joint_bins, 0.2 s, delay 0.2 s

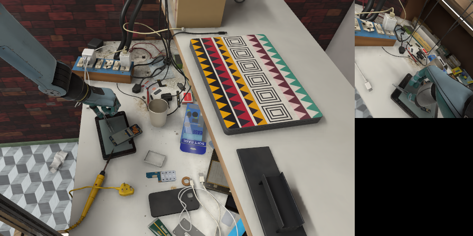R joints -79 35 -11 123 -97 22 143, 493 422 814, 0 0 -100, 93 37 0, 17, tips 15 31 125, 23 63 126, 6 63 125, -10 40 66, -21 39 60. Torso joints 567. Camera 603 -214 1521, 14 63 -76, 99 -14 6

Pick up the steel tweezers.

128 130 129 128 124 129 132 45 128 128 128 128 128 128 128 128 128 128 128 128 128 128 128 128
